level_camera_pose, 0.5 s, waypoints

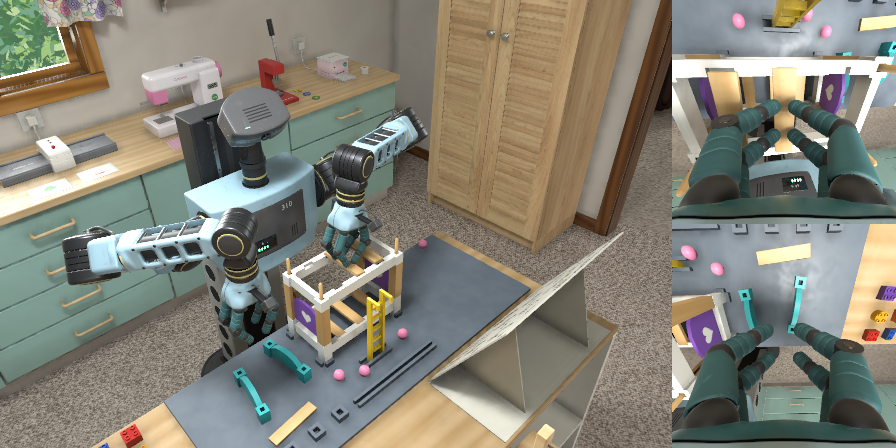R -190 722 710, -1 100 0, -76 -1 -65, 20, tips 19 -18 131, 19 18 131, -19 18 131, -19 -18 131. L -10 711 906, -11 99 -12, -75 -16 -65, 7, tips 19 12 129, 19 -11 130, -19 -11 129, -19 12 129. Base. Camera 923, -2 57 82, 100 4 0
R452681428499600500424499435020t500500500i500500500m500500500r500500500 L498678476489599488425484435007t500500500i500500500m500500500r500500500 B500500500

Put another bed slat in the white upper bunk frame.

R452681427499600500424499435020i500501500r500499500 L497679476503600500424502435000t500488495i500521489m500519490r500481491
